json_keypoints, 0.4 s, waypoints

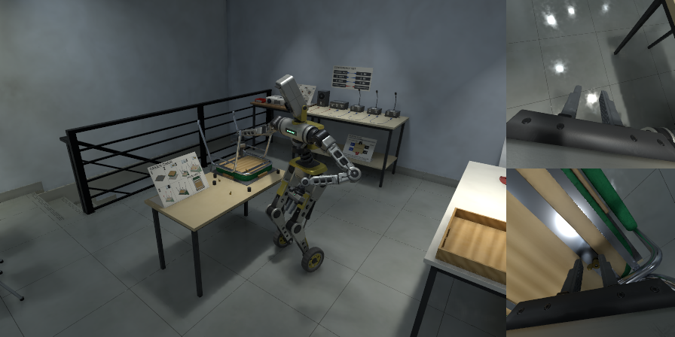R 56 -736 711, 1 0 -100, -22 -97 0, 29. L 329 268 720, 52 -7 -85, -14 -99 0, 34. Base. Camera 1431 1507 1720, -51 -76 -40, -83 56 0
{"right": {"points": [55.5, -736.9, 830.8, 61.7, -712.4, 711.0, 50.6, -760.5, 710.7]}, "left": {"points": [266.9, 276.9, 822.1, 325.8, 241.4, 720.1, 333.2, 294.7, 720.0]}, "base": [0.0, 0.0, 0.000]}

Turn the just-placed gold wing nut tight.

{"right": {"points": [28.9, -726.3, 830.5, 31.8, -701.3, 710.5, 25.1, -750.7, 710.4]}, "left": {"points": [266.7, 277.1, 822.1, 325.6, 241.6, 720.1, 333.0, 294.9, 720.1]}, "base": [-0.1, -0.1, -0.001]}
